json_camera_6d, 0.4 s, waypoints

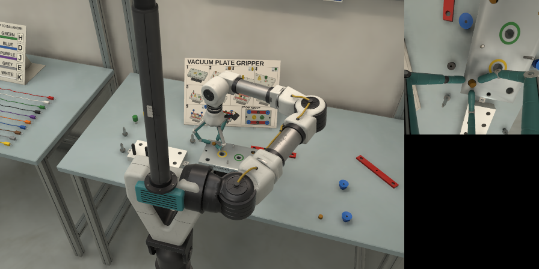R 51 52 1668, 2 73 68, -57 57 -59, 30, tips 0 -22 167, 19 11 168, -19 11 167. Base. Camera 1246, -2 -73 -68
{"arm": {"position": [0.051, 0.052, 1.668], "rotation": [0.819, 0.379, -0.431, -0.573, 0.567, -0.591], "gripper": 0.030, "thumb": [0.000, -0.022, 0.167], "index": [0.019, 0.011, 0.168], "middle": [-0.019, 0.011, 0.167]}, "base": [0.000, 0.000, 0.000]}

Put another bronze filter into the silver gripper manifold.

{"arm": {"position": [0.051, 0.054, 1.670], "rotation": [0.819, 0.380, -0.429, -0.573, 0.568, -0.591], "gripper": 0.022, "thumb": [0.000, -0.018, 0.168], "index": [0.015, 0.009, 0.168], "middle": [-0.015, 0.009, 0.167]}, "base": [0.000, 0.000, 0.000]}
